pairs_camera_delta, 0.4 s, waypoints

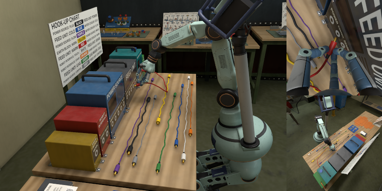R -21 -82 1455, -46 82 34, -40 -53 75, 7, tips 0 -24 145, 5 1 147, -5 2 147. Base. Camera 719, -5 -89 -46

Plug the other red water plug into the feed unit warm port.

position x=+24 y=-22 z=+60 rotation rx=+1.3 ry=+15.4 rz=+7.4 grip=+25 thumb thumb_x=+0 thumb_y=+25 thumb_z=-13 index index_x=-35 index_y=-19 index_z=-34 middle middle_x=+35 middle_y=-19 middle_z=-34 | base forward=+0 left=+0 turn_left=+0.0
